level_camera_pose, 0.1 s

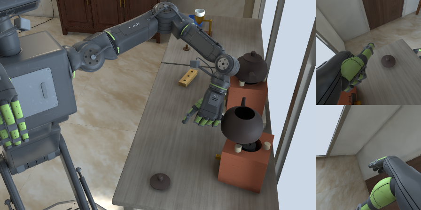R -309 480 558, 0 100 0, 56 0 -83, 96, tips 15 -12 123, 21 106 124, 4 106 125, -13 107 122, -28 104 102. L 127 777 895, -31 93 19, 20 -13 97, 0, tips 65 -95 80, 21 -42 64, 6 -40 64, -10 -35 58, -25 -42 61. Base. Camera 984, 0 62 79, 100 0 0
R423620390500600500556500417096t500500500i500500500m500500500r500500500l500500500 L532694474469593519520487597000t500500500i500500500m500500500r500500500l500500500 B500500500

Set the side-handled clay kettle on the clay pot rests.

L535693465468594513503487599000t500499500i500499496m500499498r500497496l500499498
